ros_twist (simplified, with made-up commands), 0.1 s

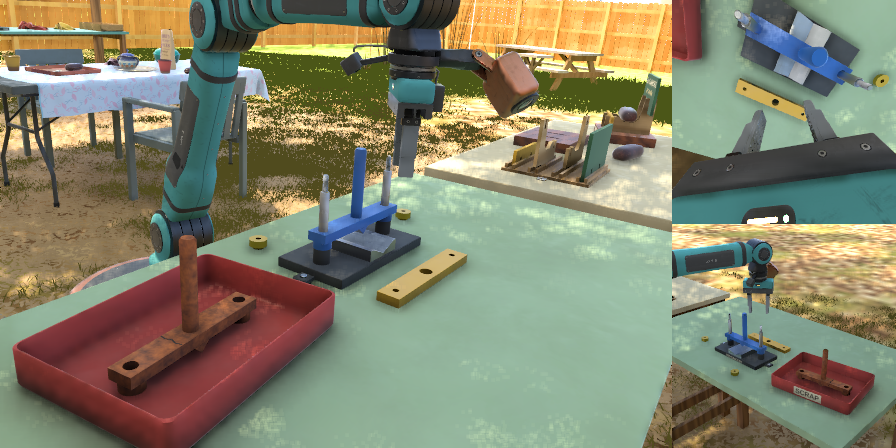R 849 -36 168, 0 -1 -100, -78 63 0, 54. Base. Camera 1402 -653 372, -70 63 -35, 65 76 6

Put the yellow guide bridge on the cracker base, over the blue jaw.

twist: {linear: {x: 0.108, y: 0.027, z: -0.193}, angular: {x: -0.01, y: 0.01, z: 1.60}}
gripper: {position: 0.054}
cmd_vel: {linear: {x: 0.000, y: 0.000}, angular: {z: 0.00}}
